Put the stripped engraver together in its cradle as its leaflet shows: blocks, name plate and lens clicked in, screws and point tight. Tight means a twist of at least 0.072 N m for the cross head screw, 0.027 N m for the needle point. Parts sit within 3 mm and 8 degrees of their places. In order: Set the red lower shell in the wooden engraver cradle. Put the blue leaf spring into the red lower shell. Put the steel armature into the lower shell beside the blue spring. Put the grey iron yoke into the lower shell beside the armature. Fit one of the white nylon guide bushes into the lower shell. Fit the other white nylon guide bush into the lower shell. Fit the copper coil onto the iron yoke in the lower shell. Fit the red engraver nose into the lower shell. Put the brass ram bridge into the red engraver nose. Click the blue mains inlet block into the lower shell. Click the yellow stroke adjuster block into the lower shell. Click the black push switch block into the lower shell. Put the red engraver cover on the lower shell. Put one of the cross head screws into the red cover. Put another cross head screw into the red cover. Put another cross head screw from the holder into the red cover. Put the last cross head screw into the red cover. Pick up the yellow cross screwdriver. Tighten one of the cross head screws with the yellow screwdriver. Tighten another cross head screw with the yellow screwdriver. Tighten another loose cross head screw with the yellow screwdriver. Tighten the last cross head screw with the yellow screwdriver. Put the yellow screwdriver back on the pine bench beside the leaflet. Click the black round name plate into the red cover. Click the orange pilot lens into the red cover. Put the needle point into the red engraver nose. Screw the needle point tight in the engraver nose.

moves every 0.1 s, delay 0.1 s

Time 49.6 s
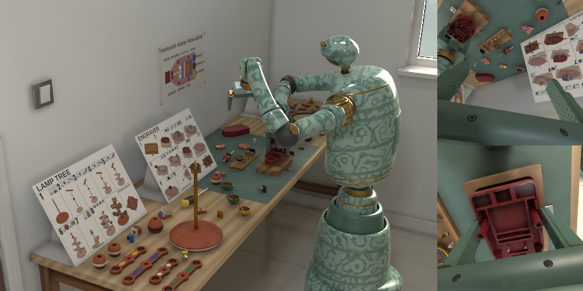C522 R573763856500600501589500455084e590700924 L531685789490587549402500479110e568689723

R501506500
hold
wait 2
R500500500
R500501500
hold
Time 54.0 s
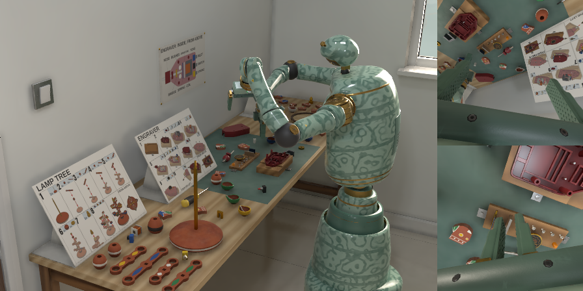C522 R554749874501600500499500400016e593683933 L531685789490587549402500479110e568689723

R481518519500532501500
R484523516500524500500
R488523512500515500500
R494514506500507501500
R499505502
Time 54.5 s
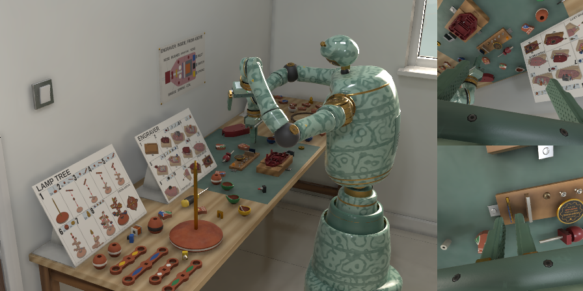C522 R546759882501600500457500410016e593687933 L531685789490587549402500479110e568689723

hold
hold
R499509500
R499518501
R500519501
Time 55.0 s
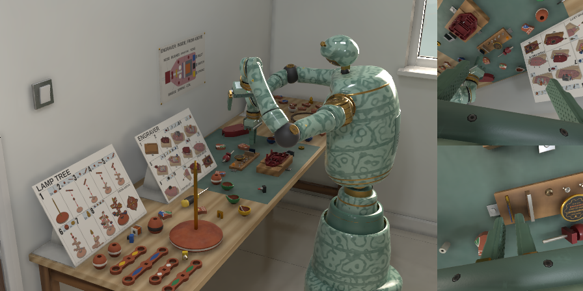C522 R545762883500600500455500411016e593689933 L531685789490587549402500479110e568689723

R500515500
R500513500
R501512500
R501507500
hold
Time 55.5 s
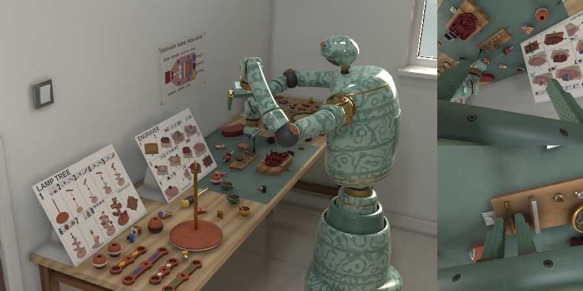C522 R545770883500600500455500410016e593694932 L531685789490587549402500479110e568689723

hold
R500499500500500500497
hold
hold
R501500500500500500497
hold
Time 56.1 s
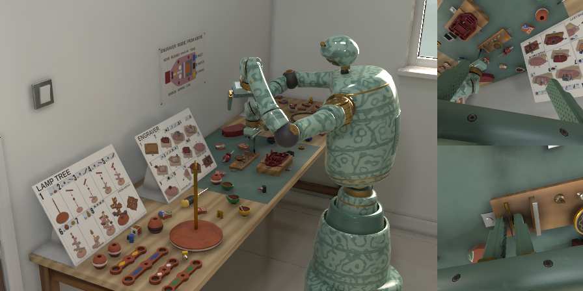C522 R545771883500600500455500410009e593695932 L531685789490587549402500479110e568689723

R501499500500500500497
R500499500
R500499500500500500497
R500498500
R500491500
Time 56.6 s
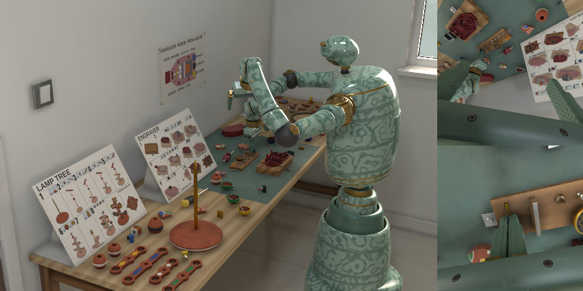C522 R545771883500600500455500410000e593695932 L531685789490587549402500479110e568689723

R501481500
R502470499
R503463497
R508461489
R515463479
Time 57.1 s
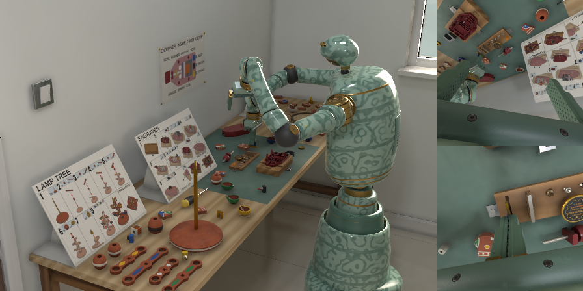C522 R546757882500600500455499411000e593684934 L531685789490587549402500479110e568689723

R523474469
R528487463501500500500
R530496460
R530501460e490497478
R528505463e491502480
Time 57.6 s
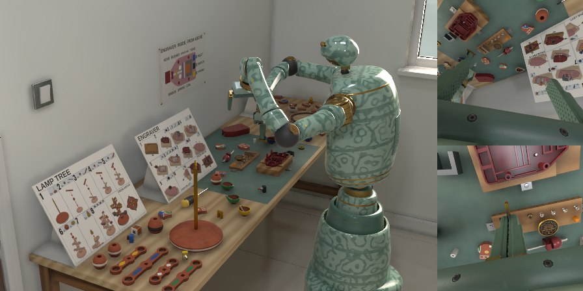C522 R559748864499600501455500410000e589677925 L531685789490587549402500479110e568689723

R525508468
R520511474
R515513480
R509508489
hold
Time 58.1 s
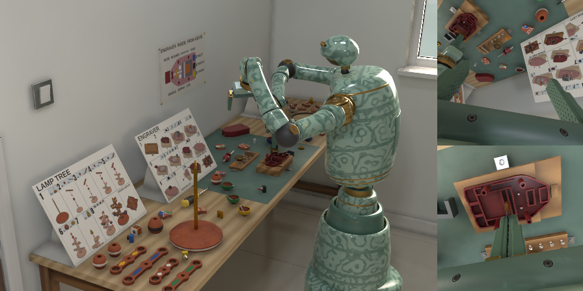C522 R569753850499600501455501410000e586679916 L531685788490587549402500479110e568689723

R501500500
hold
hold
hold
R500500500
R499501500
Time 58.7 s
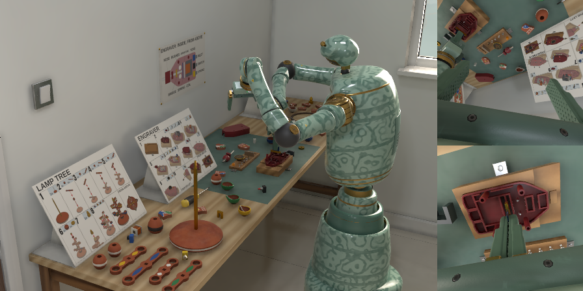C522 R570754849500600501455500410000e586679916 L531685789490587549402500479110e568689723

R499505500
R500508500
R501511500
R501512500
R501512500
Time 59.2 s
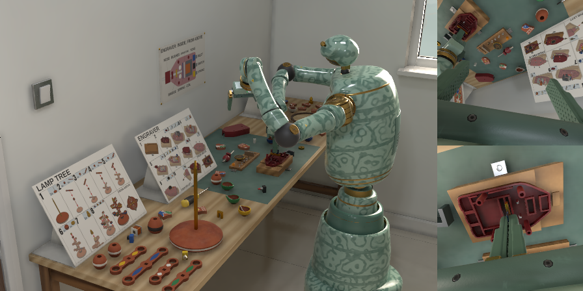C522 R570759849500600501455500410000e586683915 L531685789490587549402500479110e568689723

R500509500
R500505500
hold
hold
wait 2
R501501500
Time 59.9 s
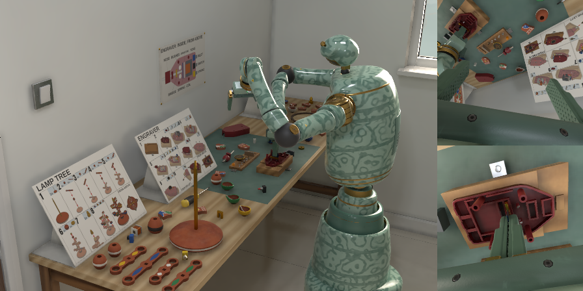C522 R570762849500600501455500410000e585684915 L531685789490587549402500479110e568689723

R501502500
R501502500
R500502501
R500502500
R501502500
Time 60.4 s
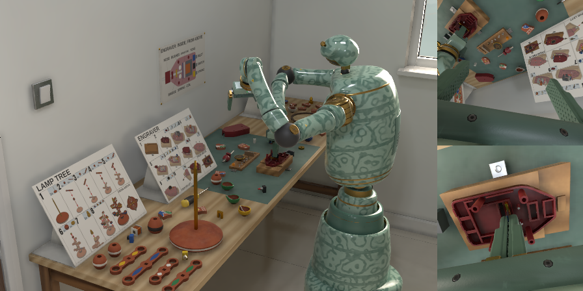C522 R570763849500600501455500410000e585685915 L531685789490587549402500479110e568689723

R501502500
R501502500
R500502500
R500502500
hold
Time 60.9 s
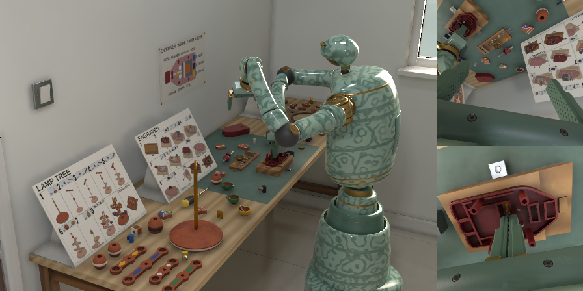C522 R570764849500600501456500410000e585686915 L531685789490587549402500479110e568689723

R500499500
hold
hold
R501500500
hold
hold
R500500500500500500512
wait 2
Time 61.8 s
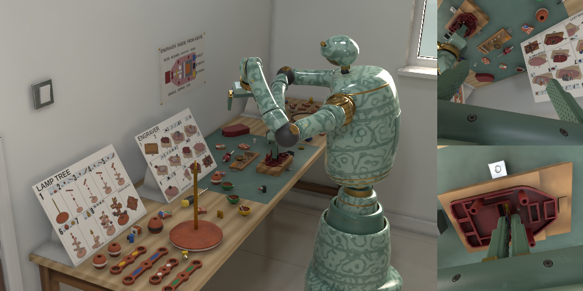C522 R570764849500600501455500410012e585686915 L531685789490587549402500479110e568689723

R501499500
R501497500
R501494500
R500490500
R500486500
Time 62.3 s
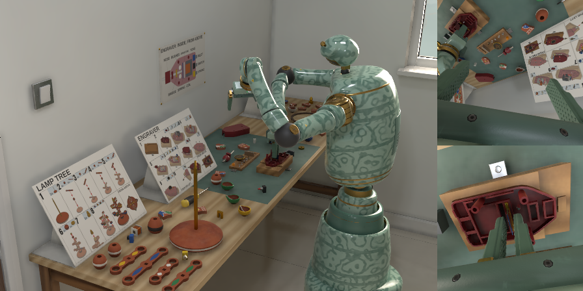C522 R570763849500600500455500410012e585685915 L531685789490587549402500479110e568689723

R500483500
R501480500
R501484500
R500492500
hold
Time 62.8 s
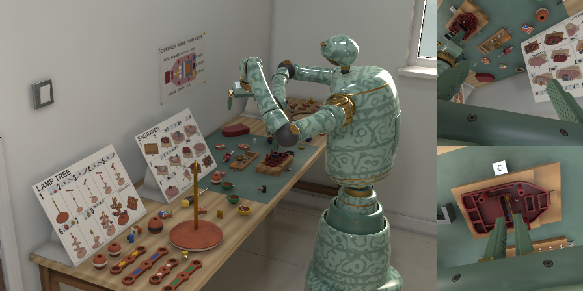C522 R570754849499600500455500410012e586679915 L531685789490587549402500479110e568689723

hold
R501500500
hold
hold
R501500500
hold
R501500500
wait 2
R492495509500494500540
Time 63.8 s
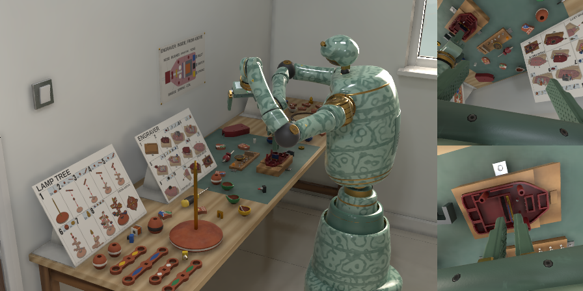C522 R570754849500600501455500410012e586679915 L531685789490587549402500479110e568689723

R483490517500486500540
R477492521500477500537
R477497521500471500500
R478499520500469500500
R480500519500469500500
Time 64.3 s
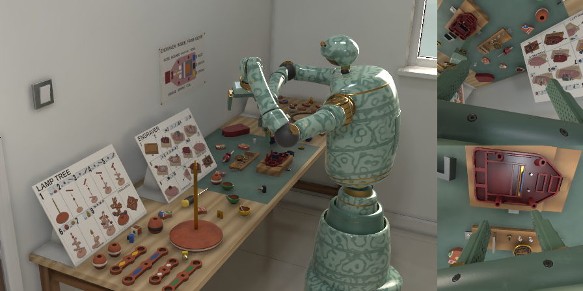C522 R559751859500600500498500400058e588683923 L531685789490587549402500479110e568689723

R481500517500469501500
R482500517500468501500
R482500517501468500500e503515505
R481500517501468500500
R481503517500468500500
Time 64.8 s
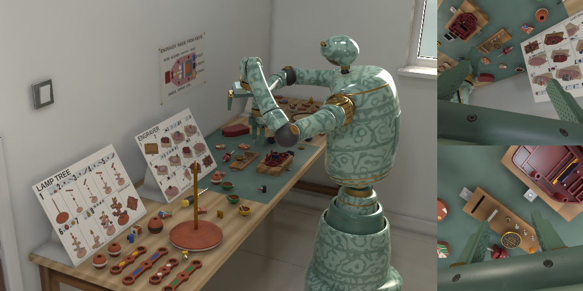C522 R550752868500600500549500413058e590689926 L531685789490587549402500479110e568689723

R482508517500469501500
R485519514500469501500
R489528510500471501500
R494532505500481501500
R498531502500492501500
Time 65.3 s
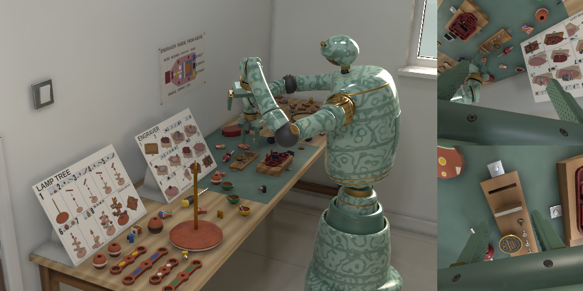C522 R541763876500600500589500454058e592702926 L531685789490587549402500479110e568689723

R500526500
R501519499
R501510499
R501503500500500500500
hold
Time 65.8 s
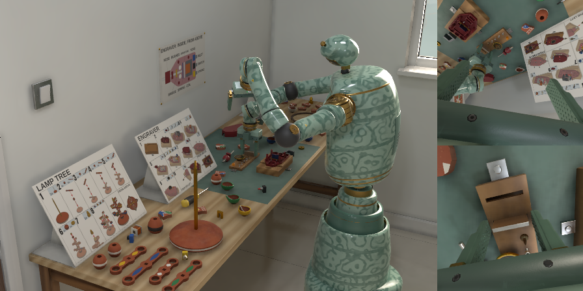C522 R541772875500600500589500455058e593708925 L531685789490587549402500479110e568689723

hold
R500499500500500500497
hold
R501499499500500500497
hold
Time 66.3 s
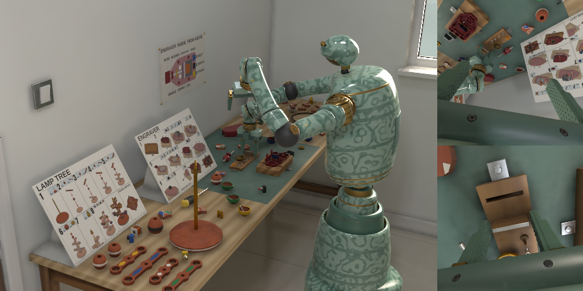C522 R541772876500600500589500455052e592708925 L531685789490587549402500479110e568689723

R500499500500500500497
hold
R501500500500500500497
R501500500
R501500500500500500497
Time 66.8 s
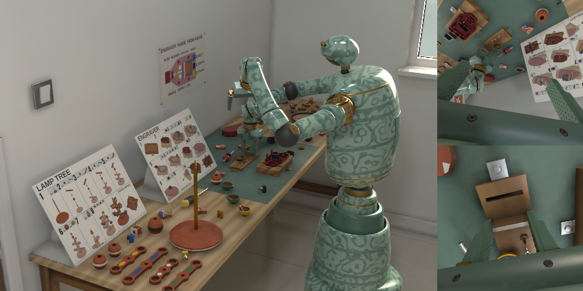C522 R541772875500600500589500455048e592707925 L531685789490587549402500479110e568689723

hold
R500498500
R500491500
R500482500
R501472500
R503465499
R509460493
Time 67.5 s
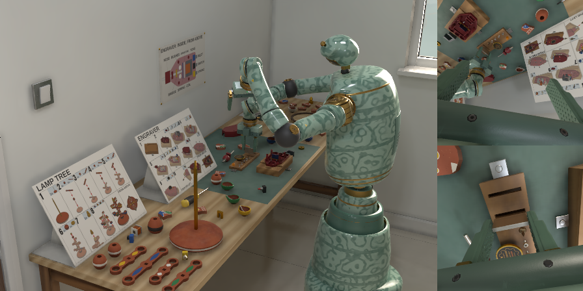C522 R542763875500600500589500455048e592701927 L531685789490587549402500479110e568689723

R516461487
R525471479
R533483473
R538494470
R538501470500500500500
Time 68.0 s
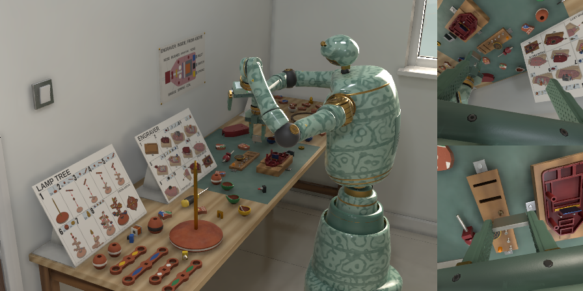C522 R554748865499600500589501455048e590691926 L531685789490587549402500479110e568689723

R535505472
R531509476
R525513480e496509488
R518514486e497512490
R510508492
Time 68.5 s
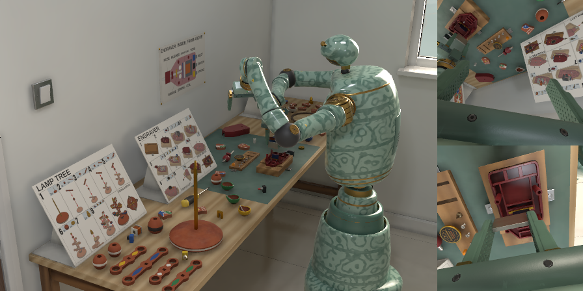C522 R569752853499600501589501455048e588692922 L531685788490587549402500479110e568689723

hold
R501500500
hold
hold
R500500500501500500500
R501501500502500499500
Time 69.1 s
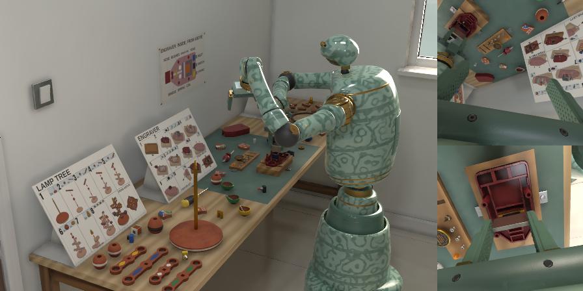C522 R571754851500600500589501455048e588694920 L531685789490587549402500479110e568689723

R501504500
R500508500
R500511500
R501512500
R501512500
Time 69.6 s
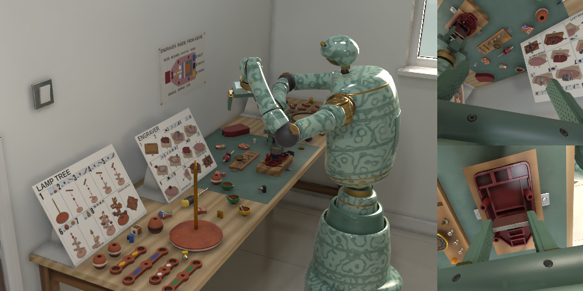C522 R571759851501600502589500455048e587696919 L531685789490587549402500479110e568689723

R501510500
R500506500
R500502500
hold
hold
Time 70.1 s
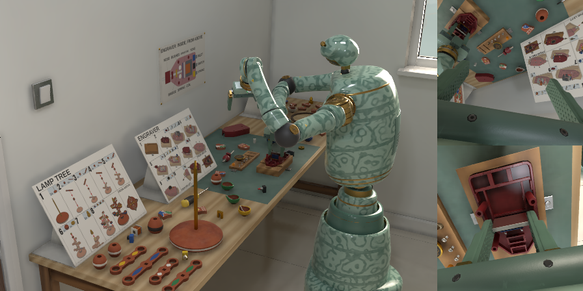C522 R571762851501600502589500455048e588699919 L531685789490587549402500479110e568689723

hold
R500501500
R500502500
R500502500
R501502500
R501502500
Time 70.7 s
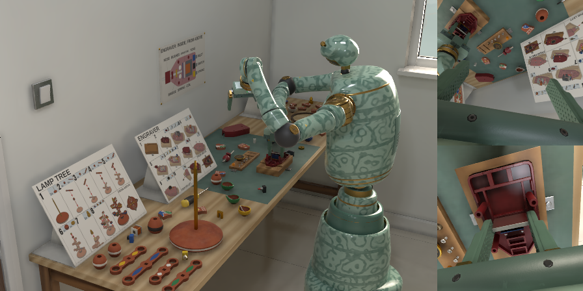C522 R571763851501600502589500455048e588699919 L531685789490587549402500479110e568689723

R500502500
R500502500
R501502500
R501502500
R501499500
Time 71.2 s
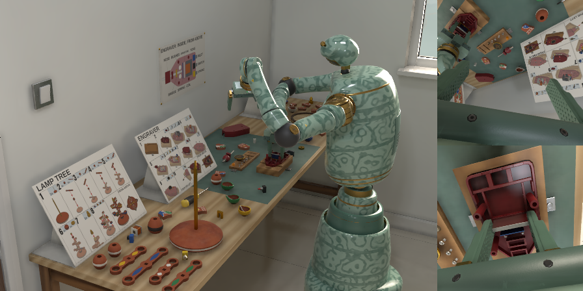C522 R571765851500600502589500455048e588700919 L531685789490587549402500479110e568689723

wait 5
R500500500500500500505
hold
hold
hold
hold
R501497500
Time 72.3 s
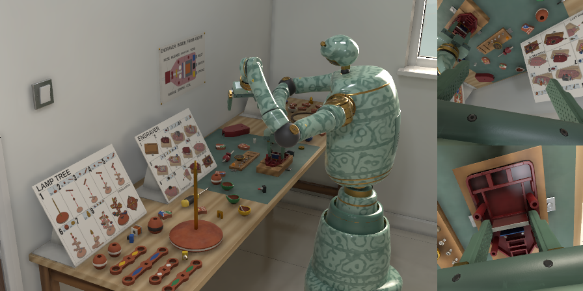C522 R571765851501600502589500455053e588700919 L531685789490587549402500479110e568689723

R501493500
R500489500
R500485500
R500482500
R501481500
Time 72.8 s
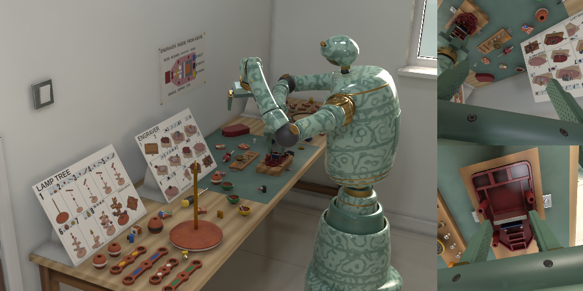C522 R571758851500600502589501455053e587695919 L531685789490587549402500479110e568689723

R501485500
hold
hold
hold
R506491512500502501483
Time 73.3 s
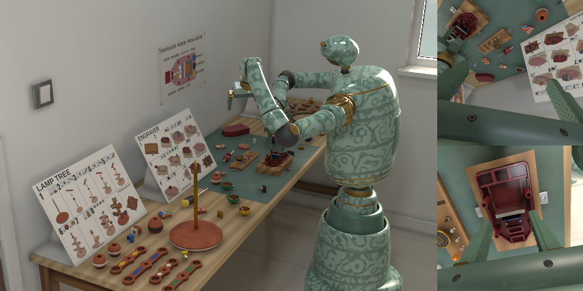C522 R571755851500600502589500455053e587692919 L531685789490587549402500479110e568689723

R511482525500504501500
R517483537499507500500
R520489544499509500500e524492545
R521496546499509500500e528498545
R520501543499508499500e530501541
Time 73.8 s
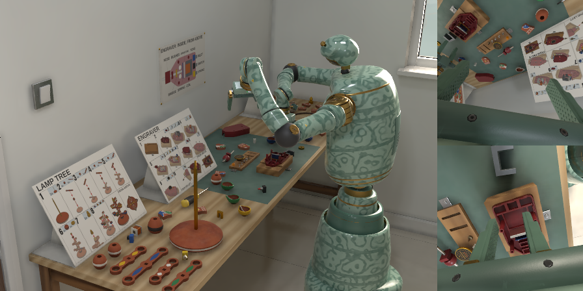C522 R580748870499600500583501444036e597687939 L531685789490587549402500479110e568689723

R517505536500505499500e527504533
R513506528501503499500
R508505516
R502502506500500500500
hold
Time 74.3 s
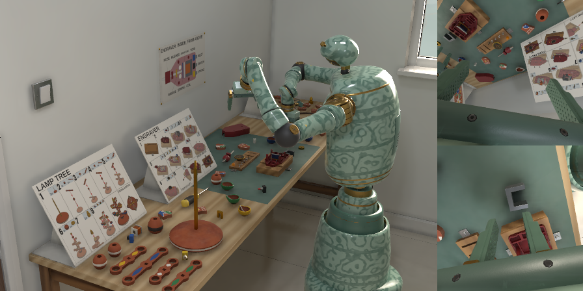C522 R585751882500600500580500440036e607689950 L531684789490587549402500479110e568689723

hold
R502513500501500500489
R503528501501501500500
R502533501500501500500
R502531501
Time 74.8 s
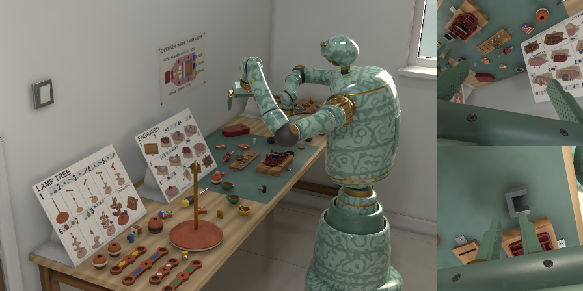C522 R586759883500600501580500439025e607693950 L531685789490587549402500479110e568689723

R502526500
R501520500
R500515500
R501512500
R501511500
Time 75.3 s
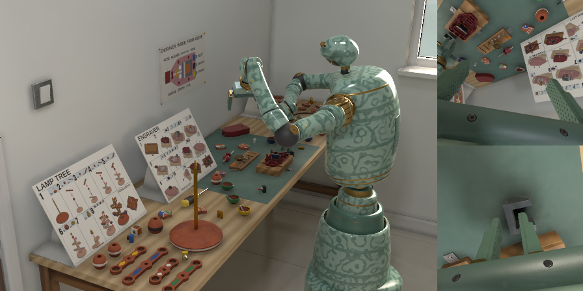C522 R586771883500600500579500439025e609703949 L531685789490587549402500479110e568689723

R500511500
R500507500
hold
hold
hold
hold
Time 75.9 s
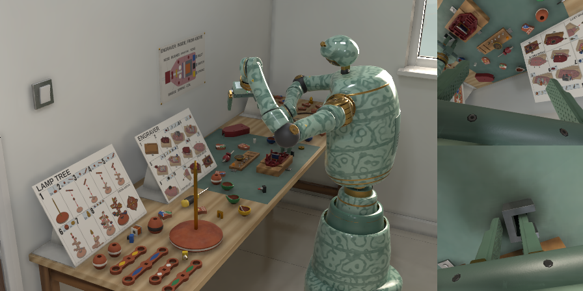C522 R586774883500600500579500439025e609706949 L531685789490587549402500479110e568689723

hold
R500499500
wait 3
R500499499500500500493
hold
R500499500500500500493
hold
R501500500500500500496
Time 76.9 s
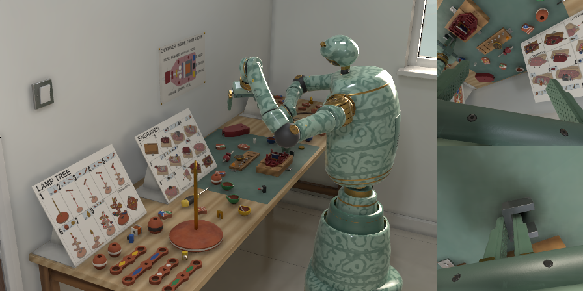C522 R586774883500600500579500439011e609706949 L531685789490587549402500479110e568689723

R501500500
R501500500500500500497
R501500500500500500497
R501495500500500500497
R501485500
R499471500500500500497
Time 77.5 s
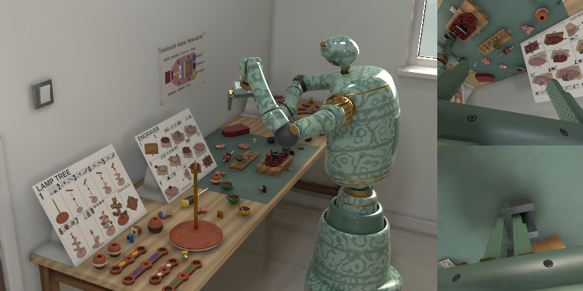C522 R586771883500600500579500439010e609704949 L531685789490587549402500479110e568689723

R499460500500500500497
R499457498500507500497
R498461494500520500497e493470497
R496469490500529499497
R494478487500532499497
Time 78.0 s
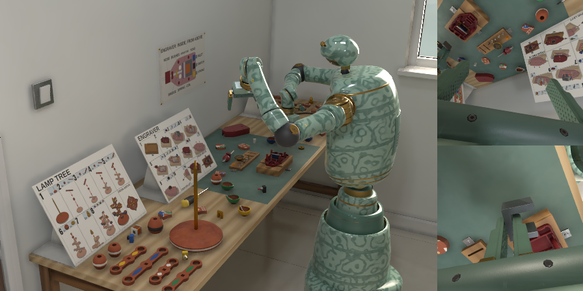C522 R585752880500600500561500421010e605688949 L531685789490587549402500479110e568689723

R493486484500534500497
R493492482500534500497
R492497482500534500497
R492500481500533500497
R491503480500533500497e486495480
